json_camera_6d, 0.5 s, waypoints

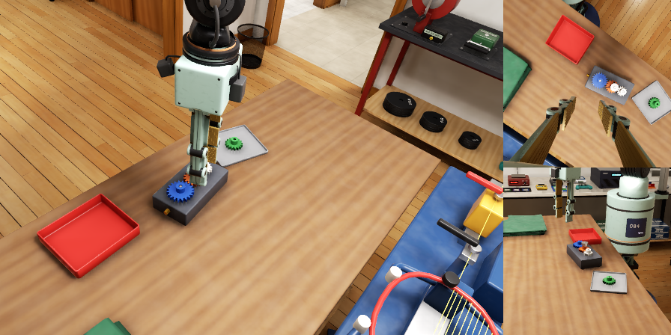R -96 -9 768, -13 73 67, 21 -64 74, 60. Camera 736, 13 -72 -68
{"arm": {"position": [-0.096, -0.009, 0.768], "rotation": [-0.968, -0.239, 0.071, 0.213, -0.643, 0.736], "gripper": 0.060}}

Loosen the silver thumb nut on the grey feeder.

{"arm": {"position": [-0.104, -0.019, 0.790], "rotation": [-0.899, -0.378, 0.219, 0.416, -0.586, 0.695], "gripper": 0.046}}
